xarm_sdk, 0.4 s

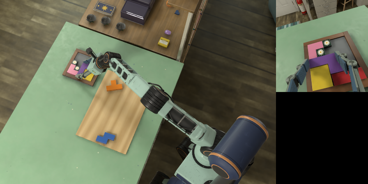R 803 24 903, 60 17 -78, 28 -96 0, 82. Base. Camera 37 650 2660, 23 -36 -90, -79 -61 4
arm.set_servo_cartesian([803.0, 24.2, 903.2, 179.7, -38.5, 16.2])
arm.set_gripper_position(505)
base.move(0.0, 0.0, 0.0)

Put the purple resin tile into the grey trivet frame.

arm.set_servo_cartesian([801.3, 25.0, 899.4, 179.7, -38.5, 16.2])
arm.set_gripper_position(452)
base.move(-0.1, 0.0, 0.0)
